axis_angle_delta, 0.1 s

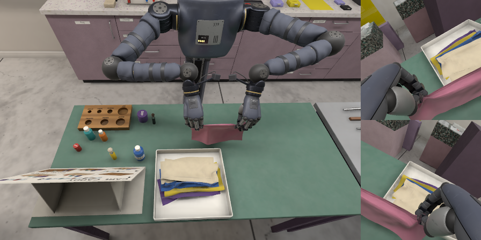R 517 -70 166, 4 21 -98, 100 -4 3, 0, tips 12 50 120, 18 57 125, 3 58 125, -12 48 120, -27 53 109. L 524 88 166, 2 -21 -98, -100 4 -3, 0, tips 11 -54 118, 20 -56 126, 2 -60 127, -12 -48 119, -28 -52 109. Base. Camera 978 -198 826, -59 6 -80, 6 100 3

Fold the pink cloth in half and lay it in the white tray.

right position: 1.3 -2.7 0.0; rotation: -0.10 -0.27 0.96 0.2; thumb: 0.8 2.3 -1.4; index: 0.2 -2.0 -0.9; middle: 0.2 -1.0 -0.5; ring: 0.0 0.0 -0.1; little: 0.0 0.0 0.0
left position: 1.2 -2.5 -0.1; rotation: 0.10 -0.13 0.99 0.4; thumb: 0.8 -2.1 -1.3; index: 0.0 2.1 -1.0; middle: 0.2 1.5 -0.7; ring: 0.0 0.0 0.0; little: 0.0 0.0 0.0
base: 0.0 0.0 0.0
